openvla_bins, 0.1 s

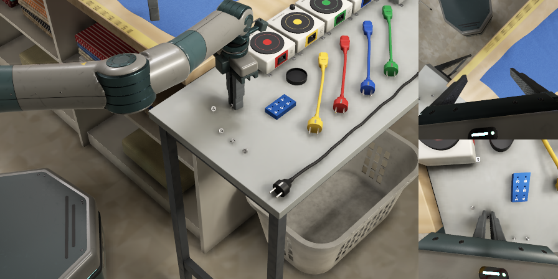R 66 -94 1739, 5 68 73, 52 61 -60, 11. L -150 -369 1850, 4 67 74, -13 -73 67, 128. Camera 1235, -4 -68 -74

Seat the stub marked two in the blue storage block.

129 125 125 130 130 127 0 128 128 128 128 128 128 255
